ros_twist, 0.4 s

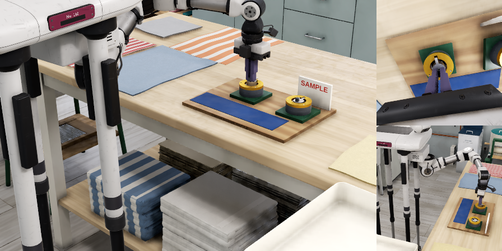R 702 -218 84, 1 0 -100, -8 -100 0, 7. Base. Camera -890 -1227 834, 70 56 -44, 62 -79 -1

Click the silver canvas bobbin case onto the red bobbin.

twist: {linear: {x: 0.001, y: 0.001, z: -0.022}, angular: {x: 0.00, y: 0.00, z: 0.00}}
gripper: {position: 0.000}
cmd_vel: {linear: {x: 0.000, y: 0.000}, angular: {z: 0.000}}
